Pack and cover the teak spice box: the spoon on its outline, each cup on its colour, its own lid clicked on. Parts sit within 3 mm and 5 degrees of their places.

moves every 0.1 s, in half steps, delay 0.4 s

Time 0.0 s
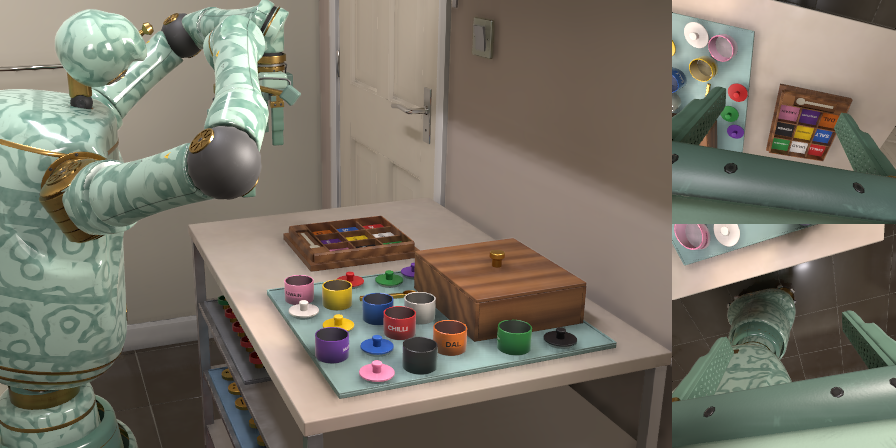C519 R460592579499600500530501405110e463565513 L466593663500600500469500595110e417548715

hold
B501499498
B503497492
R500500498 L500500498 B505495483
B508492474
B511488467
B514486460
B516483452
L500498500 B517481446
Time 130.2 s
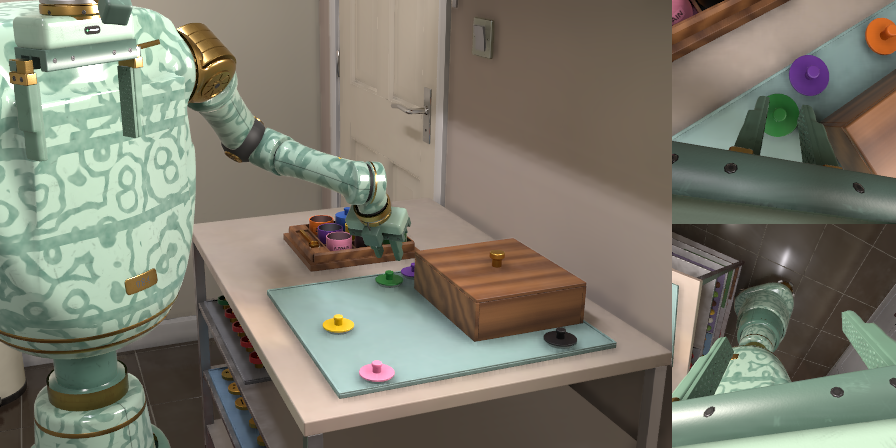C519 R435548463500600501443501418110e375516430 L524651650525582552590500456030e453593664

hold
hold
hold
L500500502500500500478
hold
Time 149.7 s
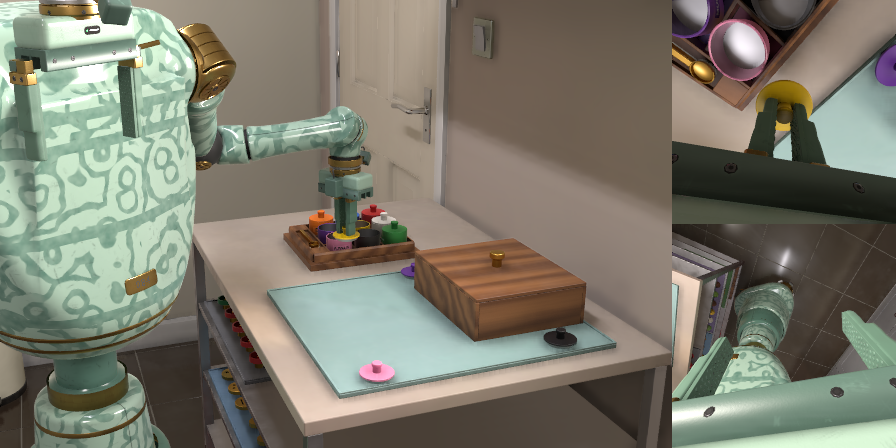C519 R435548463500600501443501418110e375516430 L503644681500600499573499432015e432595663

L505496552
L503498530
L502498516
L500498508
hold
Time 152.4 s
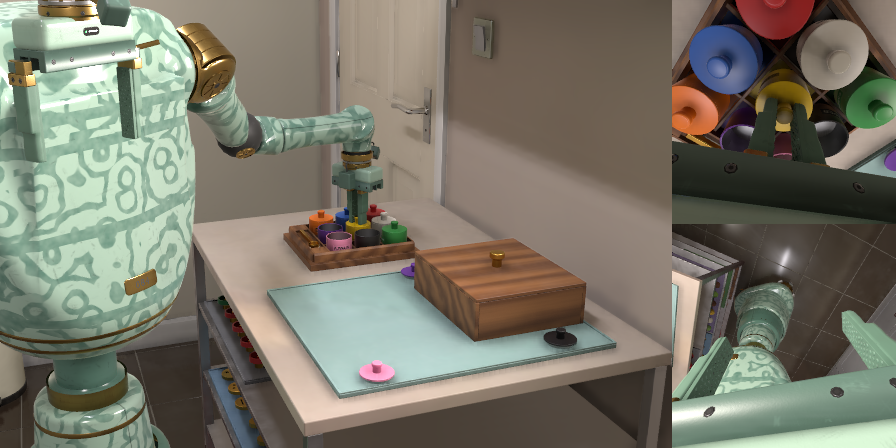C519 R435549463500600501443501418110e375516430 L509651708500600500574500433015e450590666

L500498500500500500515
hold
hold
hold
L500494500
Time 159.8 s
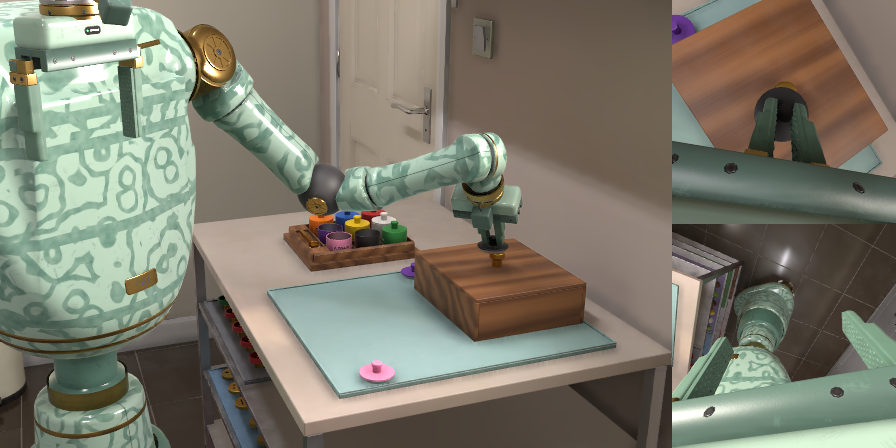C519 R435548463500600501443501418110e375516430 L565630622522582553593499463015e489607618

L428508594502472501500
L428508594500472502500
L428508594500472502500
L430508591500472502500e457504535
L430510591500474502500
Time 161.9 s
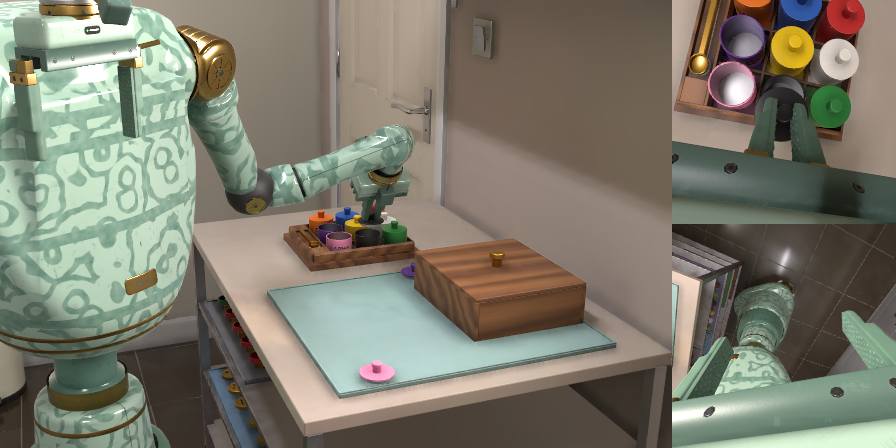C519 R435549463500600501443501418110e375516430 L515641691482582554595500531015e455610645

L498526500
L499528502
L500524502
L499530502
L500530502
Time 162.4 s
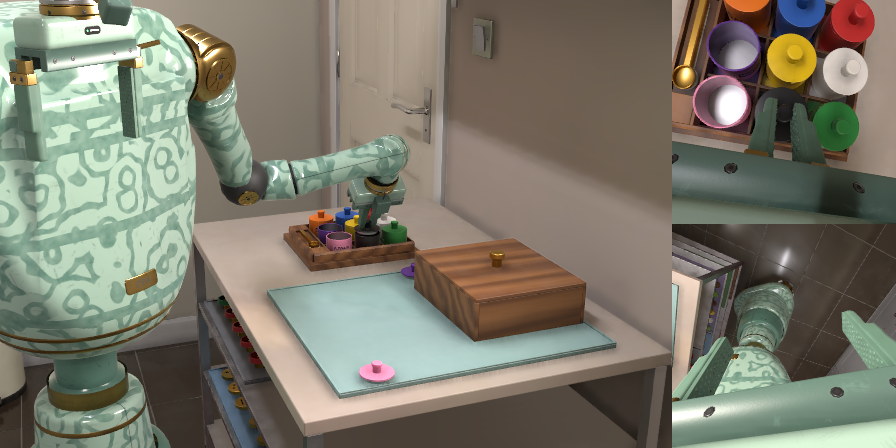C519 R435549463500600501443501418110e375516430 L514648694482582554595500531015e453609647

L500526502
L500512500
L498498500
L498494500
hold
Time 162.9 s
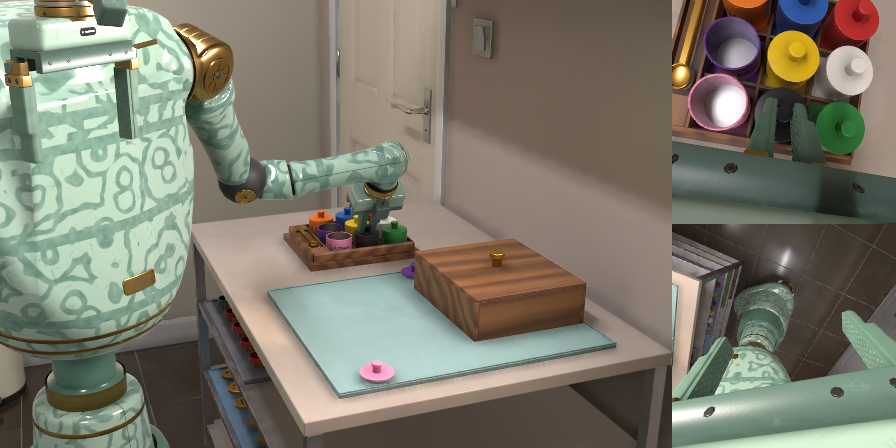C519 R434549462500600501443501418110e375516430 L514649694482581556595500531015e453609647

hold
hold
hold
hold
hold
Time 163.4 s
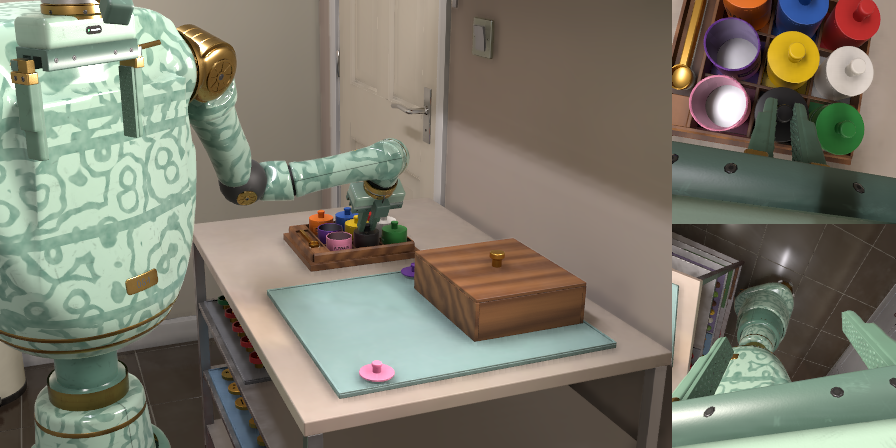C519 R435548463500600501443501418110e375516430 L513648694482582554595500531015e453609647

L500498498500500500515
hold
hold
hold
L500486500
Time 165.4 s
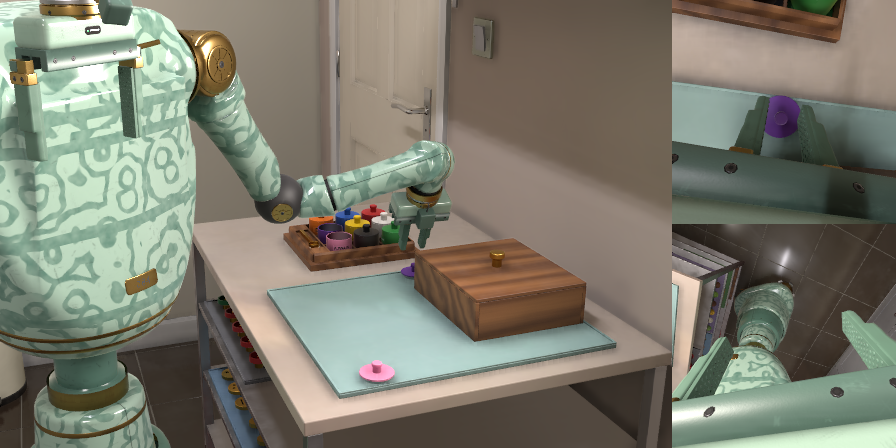C519 R435548463500600501443501418110e375516430 L536649662489590542597500525030e472613630

hold
L498526500500500500495
L500550498
L500552500
L500540500
L498522499
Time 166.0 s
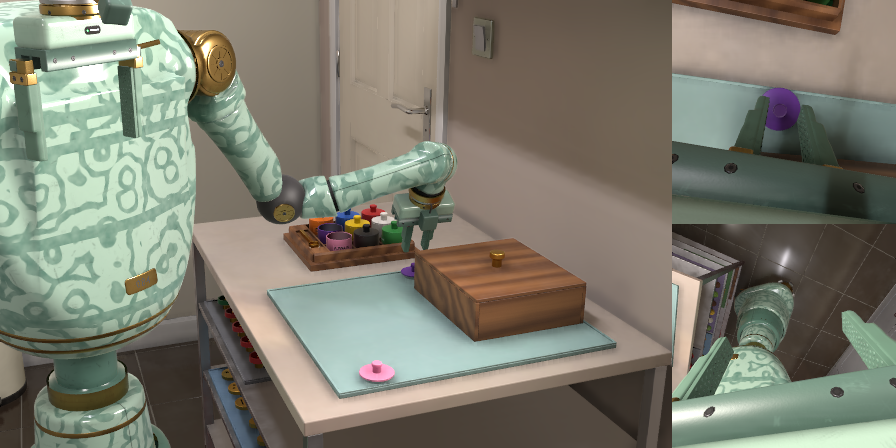C519 R435548463500600501443501418110e375516430 L537649661490591541597500525027e472613630

hold
hold
L498502500500502500500
hold
hold
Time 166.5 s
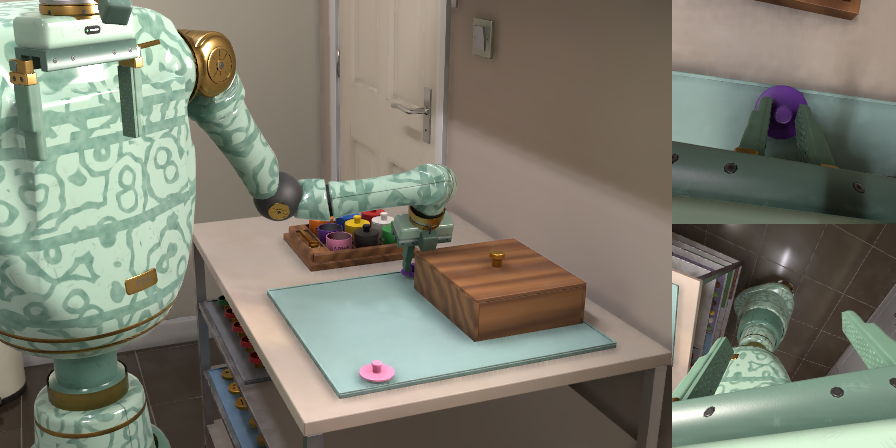C519 R435548463500600501443501418110e375516430 L537659661489591541597500525025e471612632

L499502502502500500483
hold
hold
hold
L498498500
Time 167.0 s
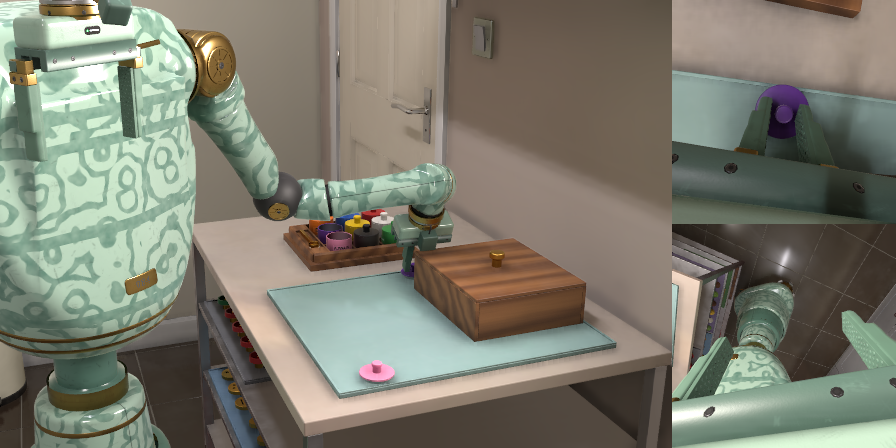C519 R435549463500600501443501418110e375516430 L537659661490591540597500525016e471612632

L499474502
L495446505
L478432520500498500500
L456434539500496500500
L436450557500496502500
L425466565
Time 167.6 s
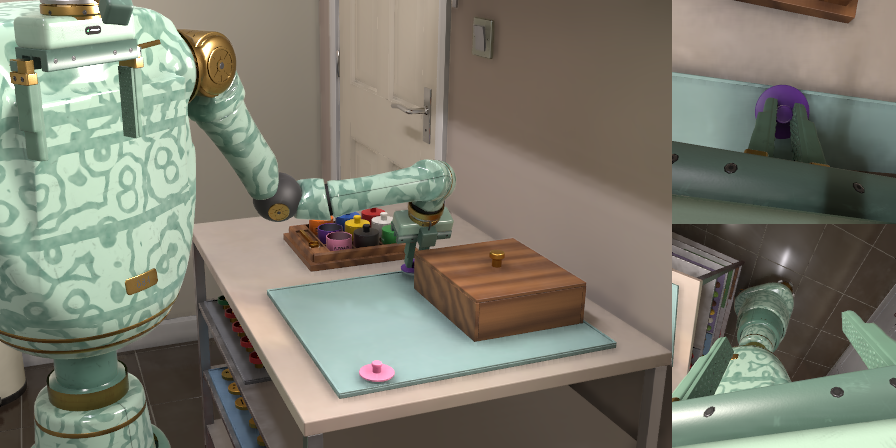C519 R435548463500600501443501418110e375516430 L536652662490591541597500525015e470613631

L420476571500496502500e445504530
L419478573
L420480571
L420482569502498500500
L423488566502496500500
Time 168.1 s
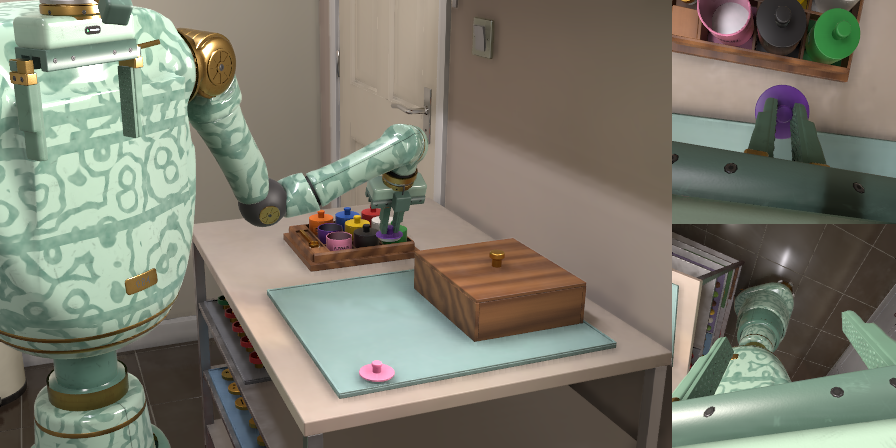C519 R435549463500600501443501418110e375516430 L518641678489591540596500528015e461615634

L431496562
L451508545500496502500
L471514526
L488512509
L497504503
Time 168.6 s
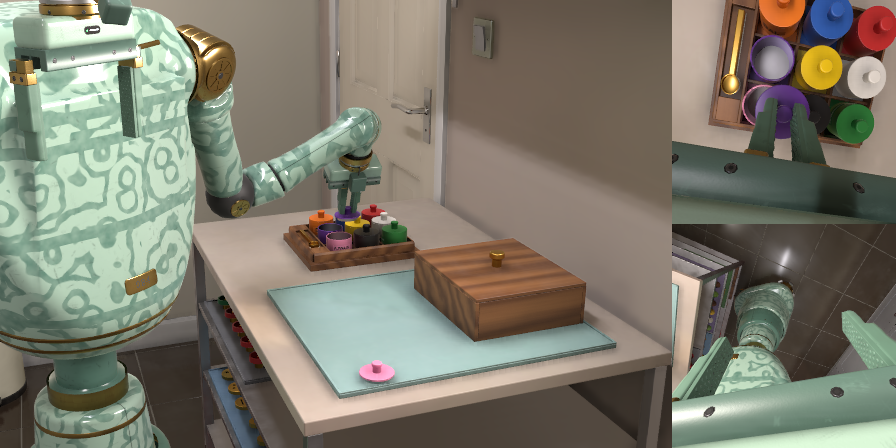C519 R435548463500600501443501418110e375516430 L500638694488591540596500529015e444613643

hold
hold
L491508521
L485516539
L488520534
L494522516
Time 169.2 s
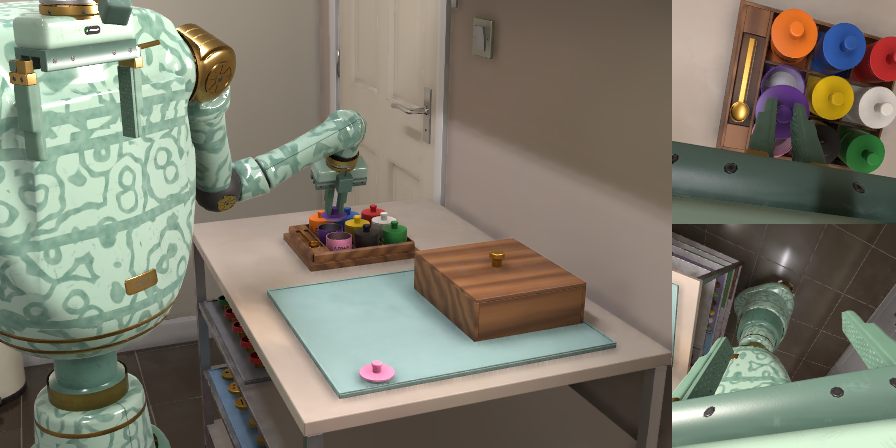C519 R435548463500600501443501418110e375516430 L496640697487591540595500531015e441612645

L499524504
L500524500
L500526500
L498528500
L498526500
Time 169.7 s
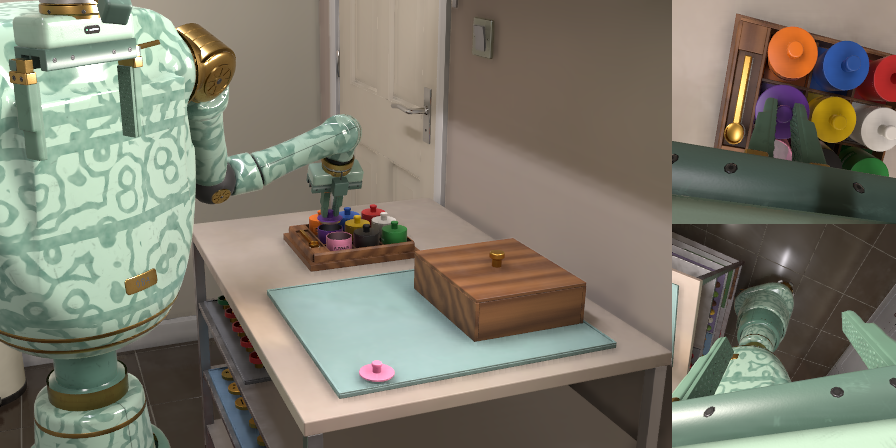C519 R435548463500600501443501418110e375516430 L493645704487591540595500531015e437609649

L498530500
L498528500
L498524500
L498510500
L498496500
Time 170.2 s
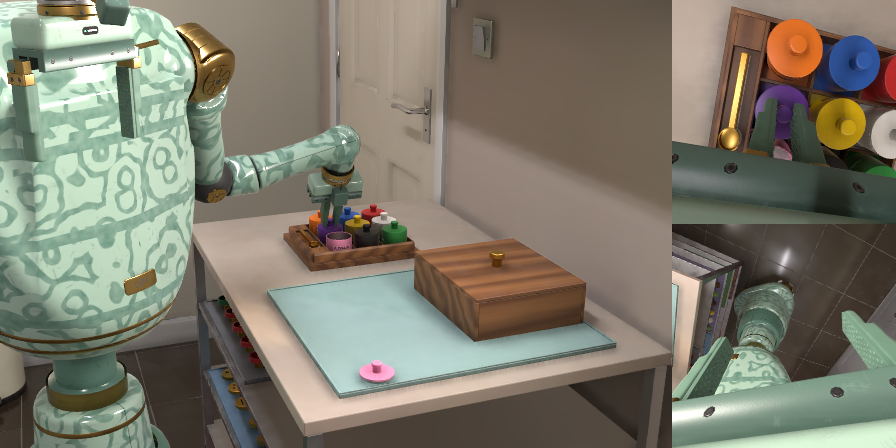C519 R434549462500600501443501418110e375516430 L494650704487590542595500530015e437609649

L498492500
hold
hold
hold
hold
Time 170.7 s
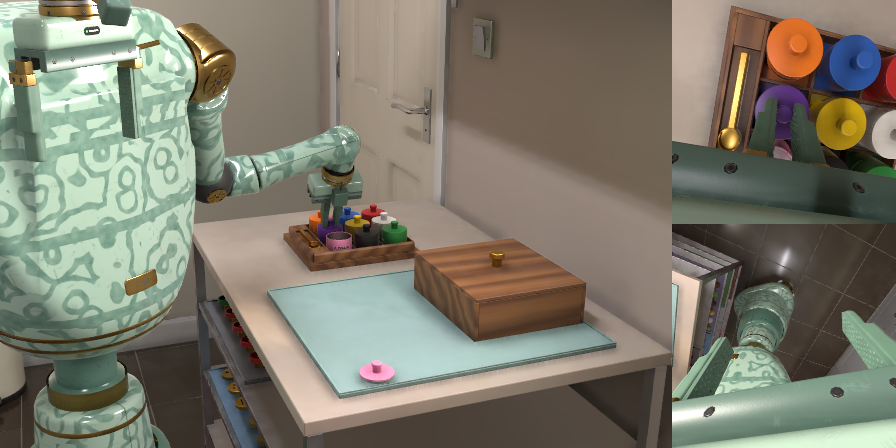C519 R435549463500600501443501418110e375516430 L493649704487591540595500530015e437609649

L500498500500500500515
hold
hold
hold
L500496500
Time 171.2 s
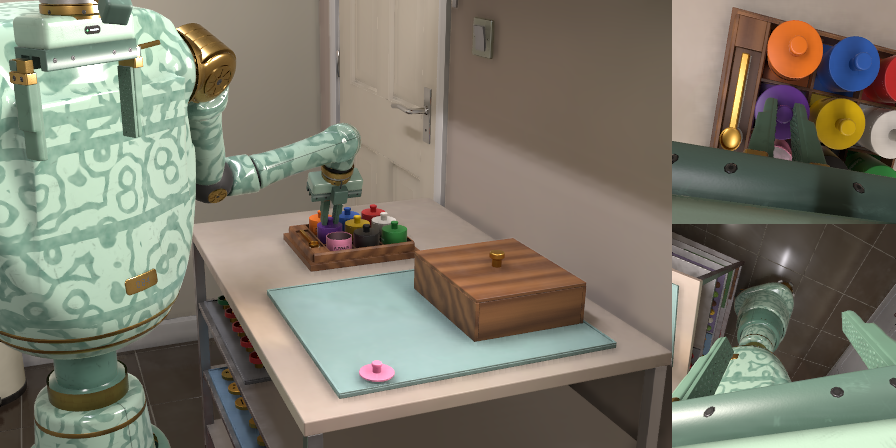C519 R435548463500600501443501418110e375516430 L493649704487591540595500530020e437609649

L500474500500502500500
L501452494501508498500
L506458464503518497500
L510480430504526499500
L512496406502526501500
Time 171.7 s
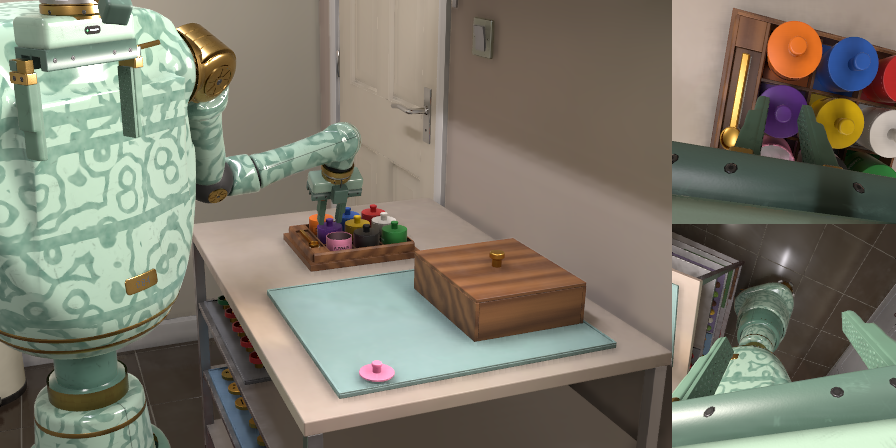C519 R435548463500600501443501418110e375516430 L494645704488591541596500529030e437609649

L512504396502522500500
L515506393502522500500
L515508391502524500500
L514508389502524500500
L514508389502526500500
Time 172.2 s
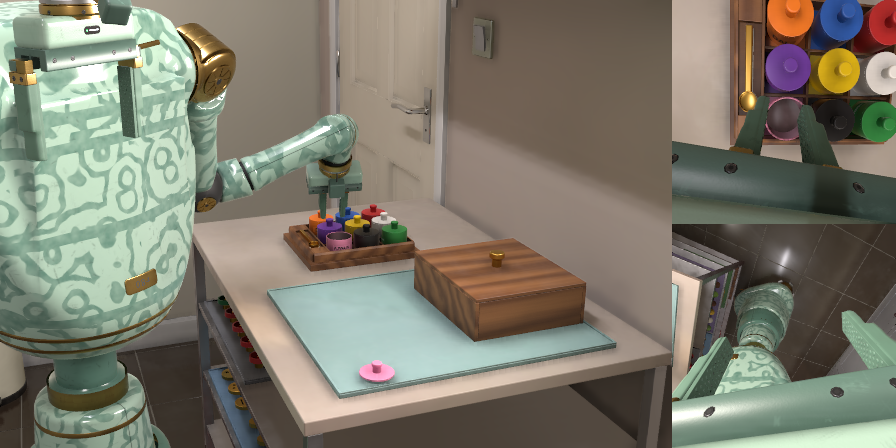C519 R435549463500600501443501418110e375516430 L496641682498589545600498508030e431613642

L516508389504526499500
L516508389504526499500
L517508391501526498500
L516508389501526498500
L514508389502526500500
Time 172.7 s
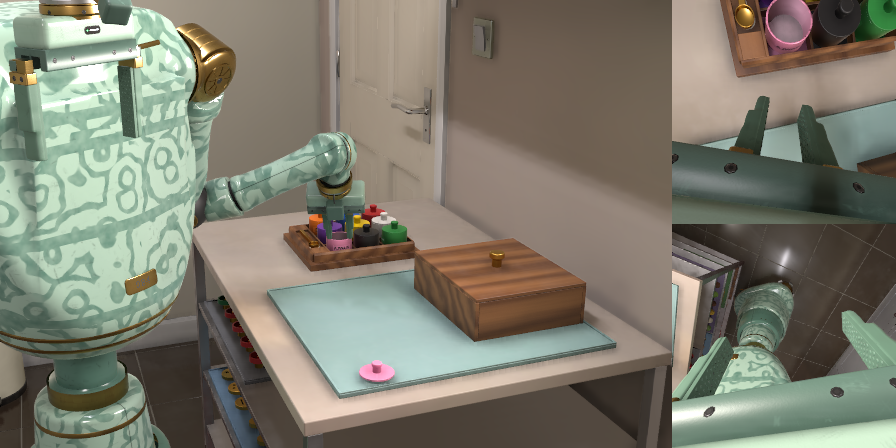C519 R435548463500600501443501418110e375516430 L500643656508588547599498487030e427617631

L515506391502526500500
L515508391502526500500
L516508389502526500500
L516506389502526500500
L515506391501528498500
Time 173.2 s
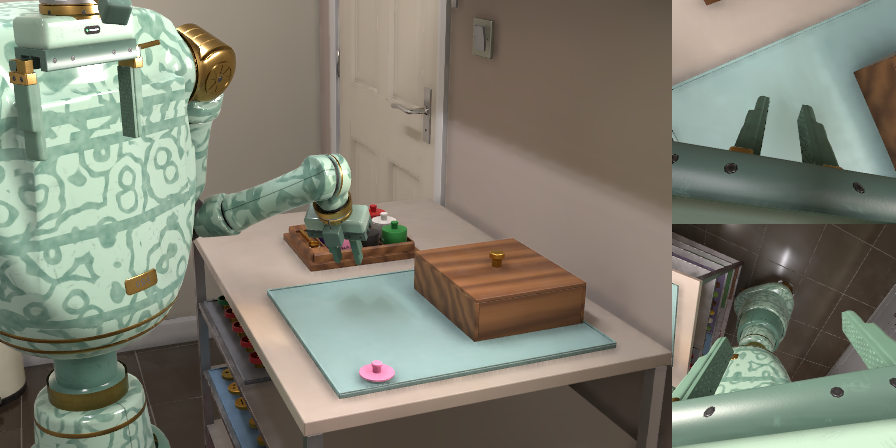C519 R435548463500600501443501418110e375516430 L505645623522586546592497461030e428621623

L515506391501528498500
L515506391504526499500
L514506389504526499500
L514506389502526500500
L515506391501526498500
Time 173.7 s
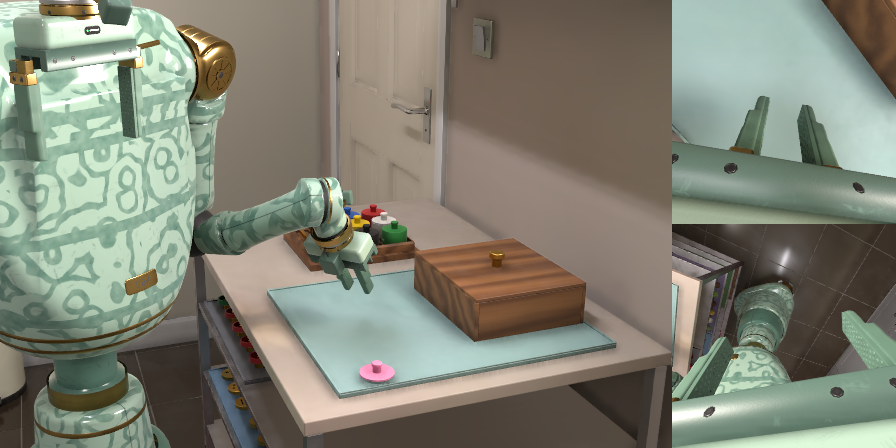C519 R435548463500600501443501418110e375516430 L509646593534584542579498439030e435624613

L513508394501526498500
L512506406502522500500
L511504425500518500500e536496471
L506502455500512500500
L503502479500506500500
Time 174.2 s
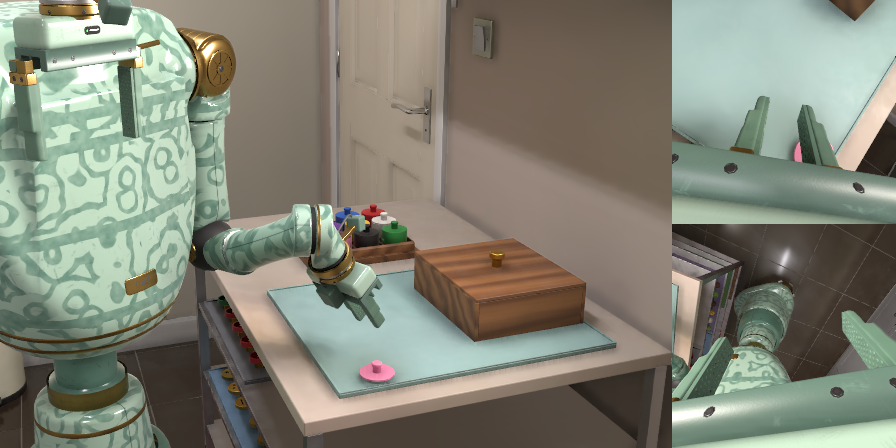C519 R435548463500600501443501418110e375516430 L513648564545582536563500422030e445625600

L502502489498504500500
L500500492
hold
hold
hold
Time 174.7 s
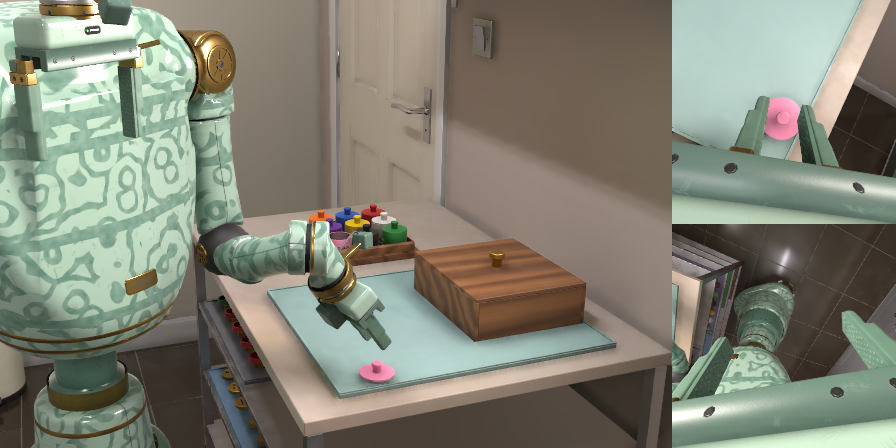C519 R435548463500600501443501418110e375516430 L514649555548582532556500417030e450624595

L500526500
L502550500
L500552500
L500540500
L500520500
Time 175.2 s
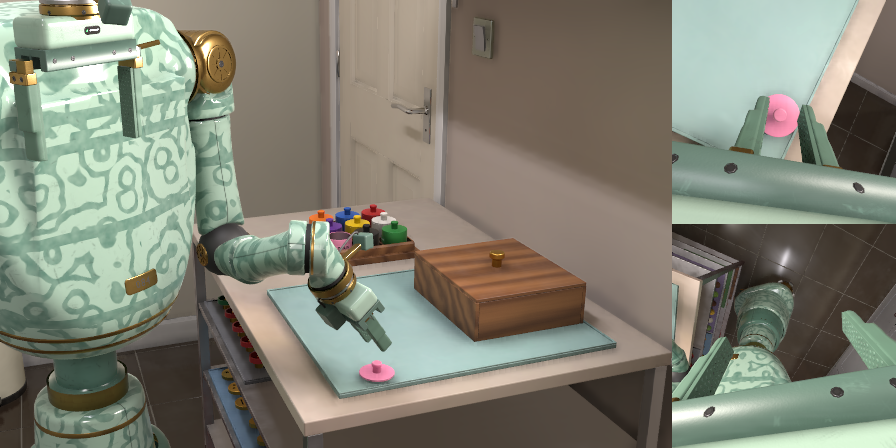C519 R435548463500600501443501418110e375516430 L514651554548582532556500417030e451624595

hold
L498500500
hold
L500500500500500500479
hold
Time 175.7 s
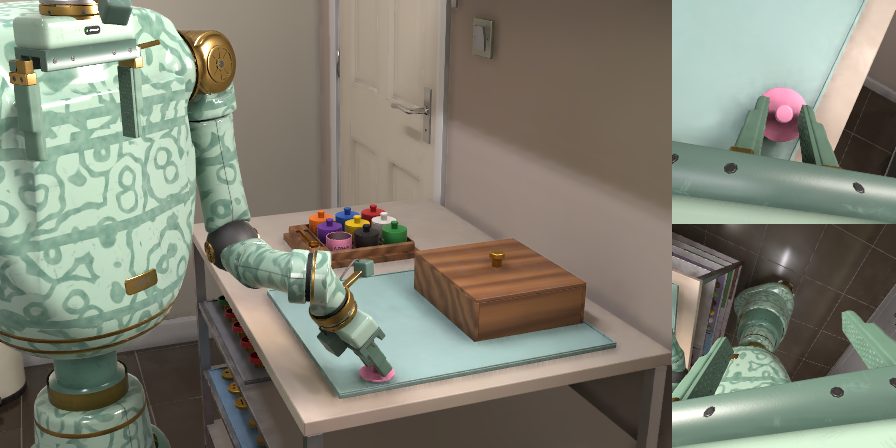C519 R435548463500600501443501418110e375516430 L514660554548582532556500417030e453624599

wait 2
L498494500500500500493
L499472502500498500500
L498452509500494500500
L494454545500486500500
L489468583502480500500
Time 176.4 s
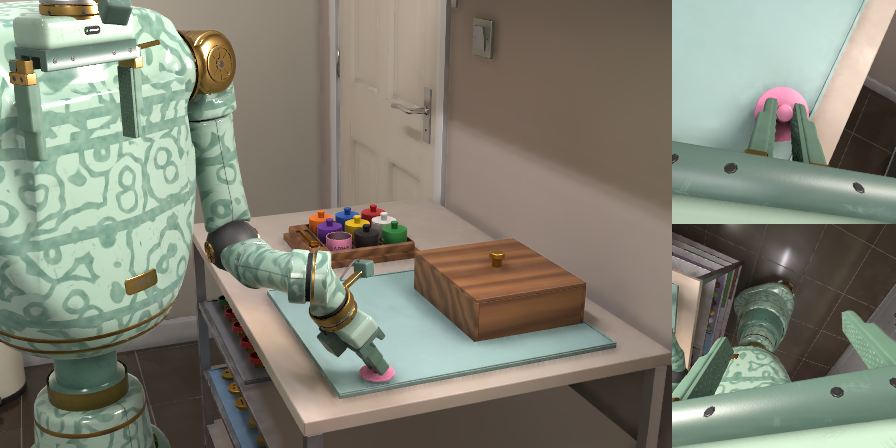C519 R435549463500600501443501418110e375516430 L514660554548582532556500417015e453624598

L488480604502482500500
L488488610502484500500
L486490611502484500500e469496569
L485490609502484500500
L485492609500482500500
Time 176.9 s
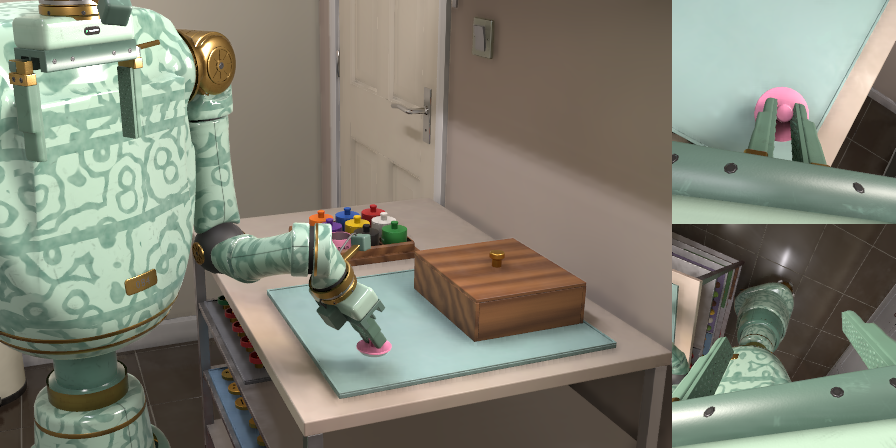C519 R435549463500600501443501418110e375516430 L512650569543582537566500425015e445625602

L486492611500480500500
L486490611502482500500
L486490611502482500500
L485492609500482500500
L485490607500482502500
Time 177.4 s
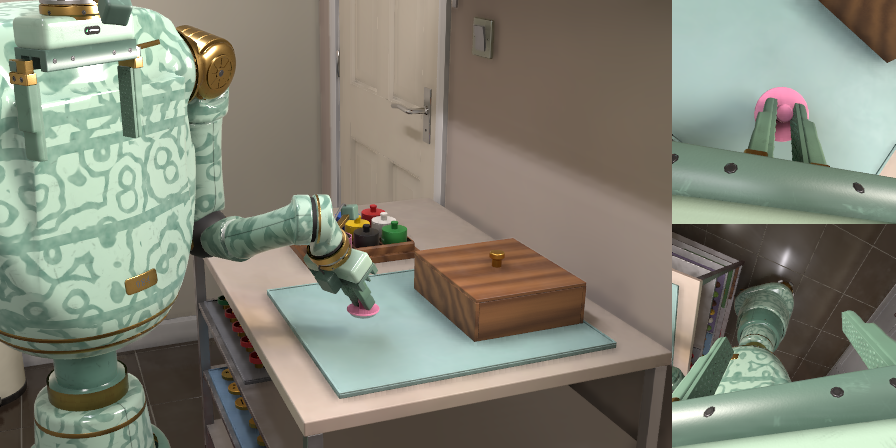C519 R435549463500600501443501418110e375516430 L509648595538582542575499434015e436623619

L485490607502482501500
L485490607502482500500e475466560
L485490607502482500500
L485490607500482500500
L485490607500482500500
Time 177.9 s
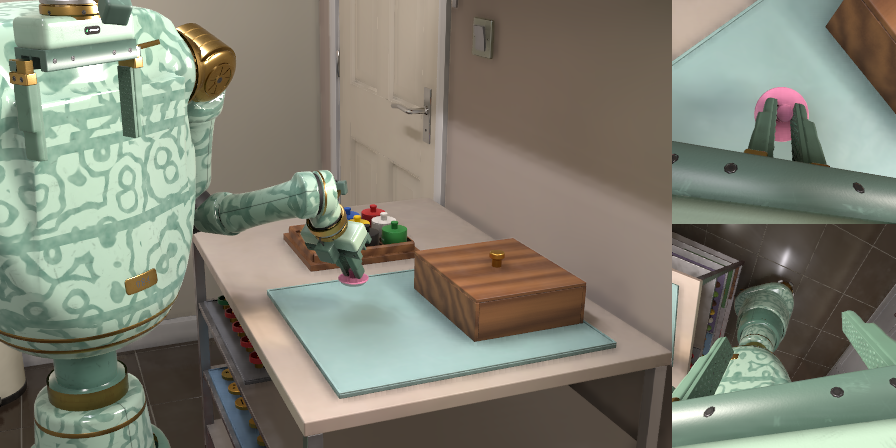C519 R435549463500600501443501418110e375516430 L505645627529582549586500449015e427616635

L485490609502482500500
L485490607502482500500
L486490604500482500500
L486492596500484500500
L489494581502486500500
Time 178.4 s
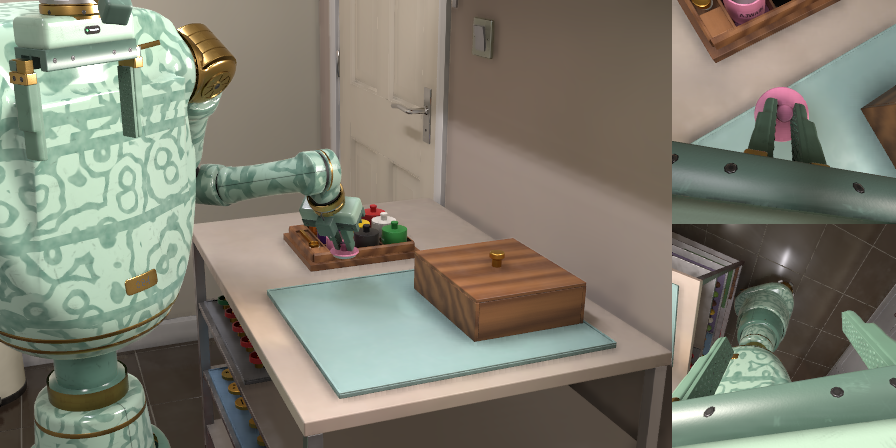C519 R435548463500600501443501418110e375516430 L501642657520582553594500465015e421605649

L492494553502490500500
L494496528
L497498515500498500500
L498498509500498500500
L499498504
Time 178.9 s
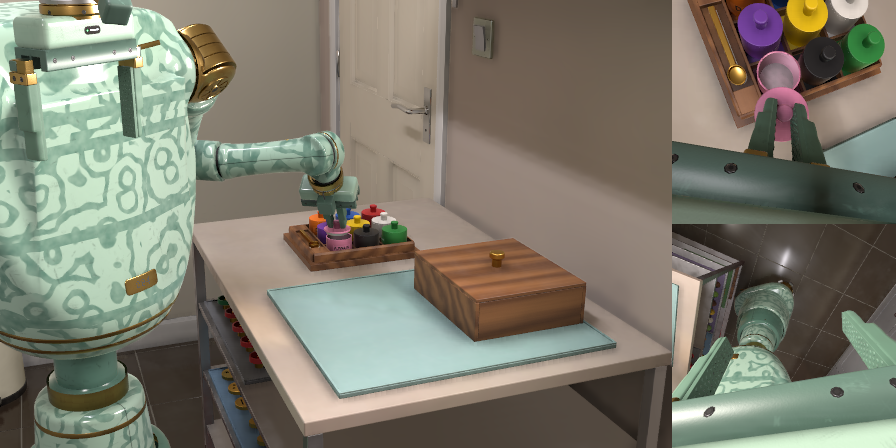C519 R435548463500600501443501418110e375516430 L498641680513582556597500478015e419598656

hold
hold
L506508523
L511516545
L509524537
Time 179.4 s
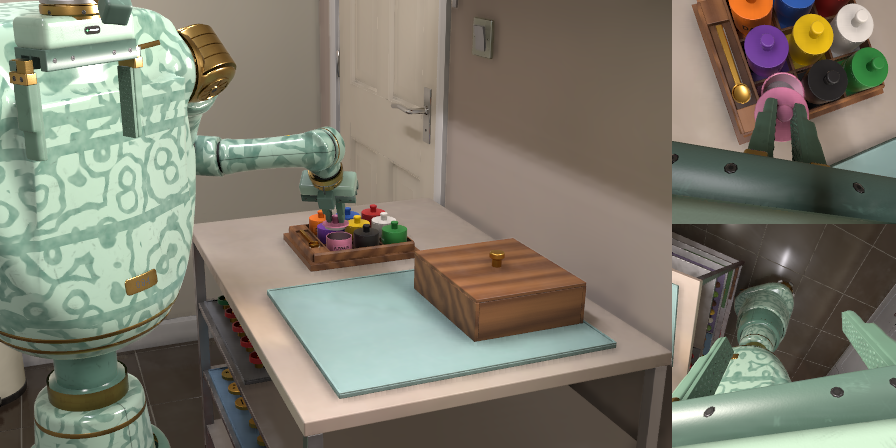C519 R435548463500600501443501418110e375516430 L497640682512582556598500479015e418598656

L504528517
L499526504
L500522500
L500526500
L500530502
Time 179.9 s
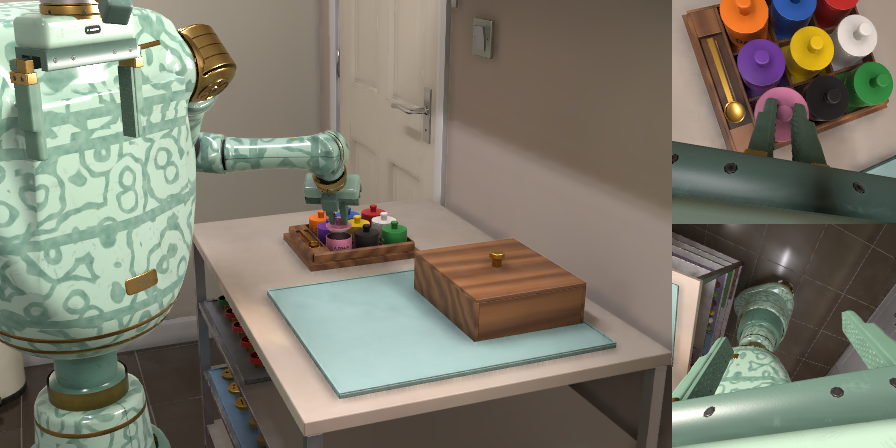C519 R435548463500600501443501418110e375516430 L499645689512582556598500479015e420596658

L498528500
L498534500
L499534502
L499530502
L498516499
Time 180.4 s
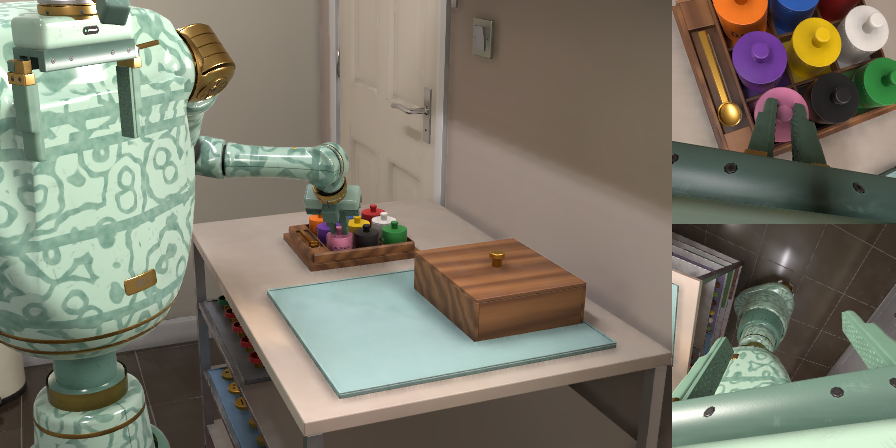C519 R434549462500600501443501418110e375516430 L499649689513580558598500479015e421597658

L499500496
L499498496
hold
hold
hold
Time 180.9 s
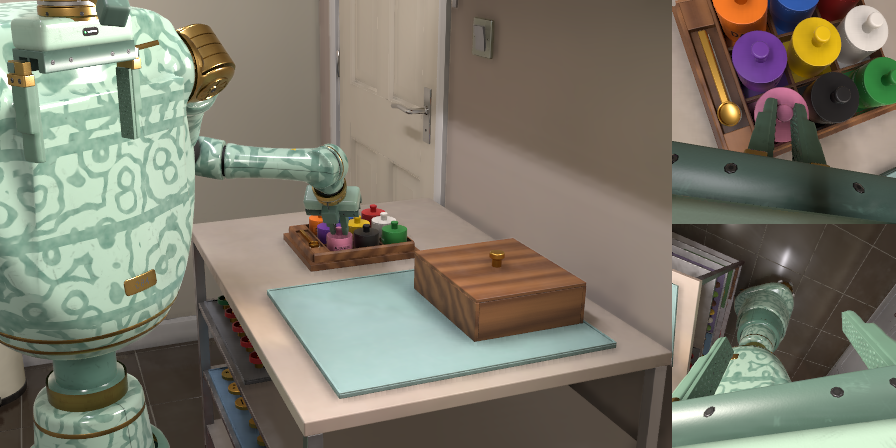C519 R435549463500600501443501418110e375516430 L499649689512581557598500479015e420597658

hold
L500498500500500500529
hold
hold
hold
L498496500
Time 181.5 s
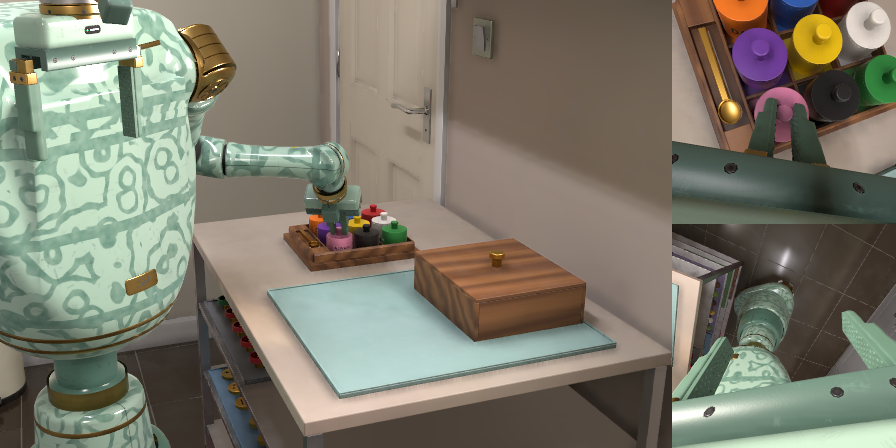C519 R435548463500600501443501418110e375516430 L499649689512582556598500479032e421597658

L500474500500504500500
L504452499500510500500
L516456488500520500500
L533472474500530500500
L557482453500536500500e522494513
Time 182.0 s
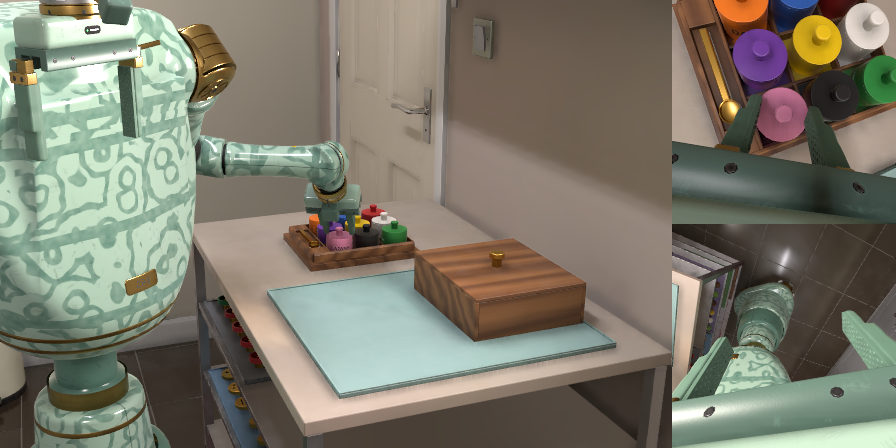C519 R435548463500600501443501418110e375516430 L499647689513582556598500478044e420596658

L574484439500534500500e544504510
L580484431500532498500e558506511
L580486429500532498500e563502512
L578488430500532500500e564502509
L578488432500536500500
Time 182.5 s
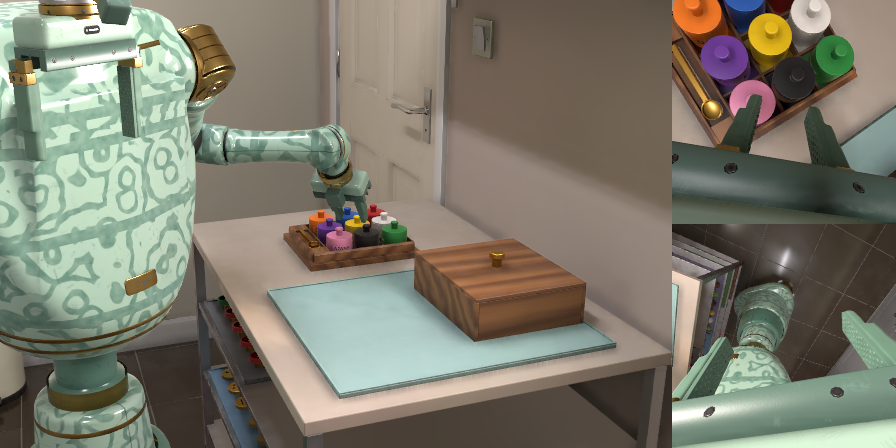C519 R435548463500600501443501418110e375516430 L511639679527582550588500453044e424593662

L576488432500538498500
L576488432500536498500
L576488430498536499500
L576488430498538500500
L574488431500538500500e569486498
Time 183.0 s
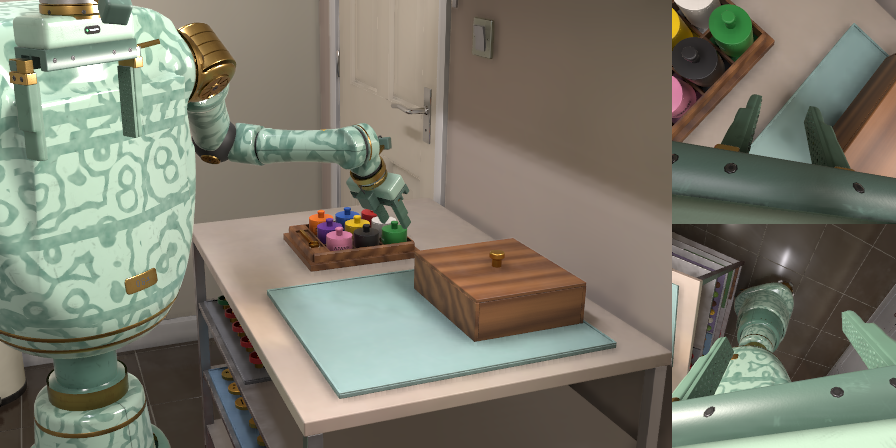C519 R435548463500600501443501418110e375516430 L532636660541582540569500428044e442592665

L574488431500538498500
L574488431498538499500
L574488431498536499500
L570488432500536498500e568476483
L563488437498534499500e559480481
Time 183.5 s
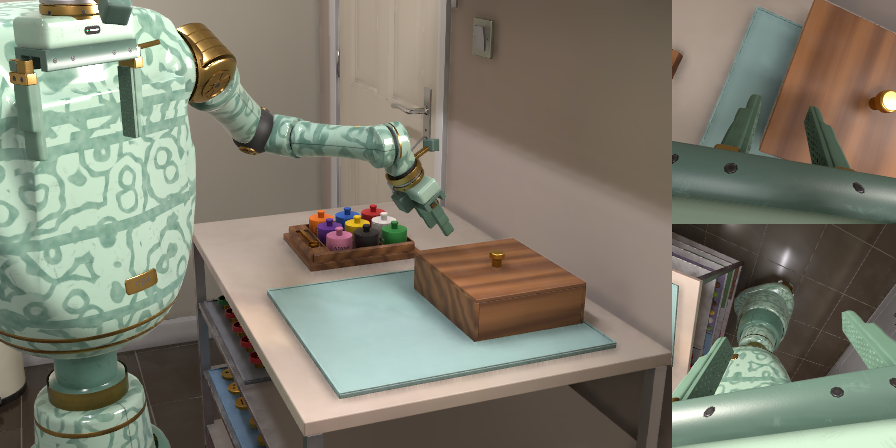C519 R435549463500600501443501418110e375516430 L553633641552582524540501409044e461588665

L546490454498524499500
L530494470498516500500
L517496484
L508498492500504498500
L503500497500502498500
